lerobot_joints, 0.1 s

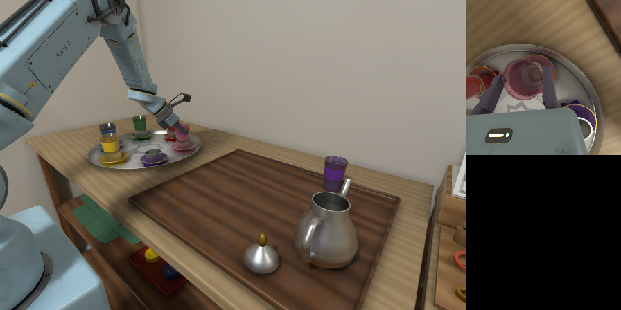R joints -22 46 16 96 -93 51 -76, 638 246 83, 59 -25 -76, -39 -92 0, 66. Torso joints 485. Base. Camera 104 -438 346, 70 60 -39, 65 -76 0
{"j1.pos": -21.6, "j2.pos": 46.2, "j3.pos": 16.4, "j4.pos": 95.6, "j5.pos": -92.8, "j6.pos": 51.1, "j7.pos": -75.9, "grip.pos": 91, "t1.pos": 485.1, "forward.pos": 0.0, "left.pos": 0.0, "turn_left.pos": 0.0}

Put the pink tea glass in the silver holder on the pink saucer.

{"j1.pos": -21.6, "j2.pos": 46.1, "j3.pos": 16.4, "j4.pos": 95.6, "j5.pos": -92.8, "j6.pos": 51.0, "j7.pos": -75.9, "grip.pos": 94, "t1.pos": 485.1, "forward.pos": 0.1, "left.pos": -0.1, "turn_left.pos": 0.0}
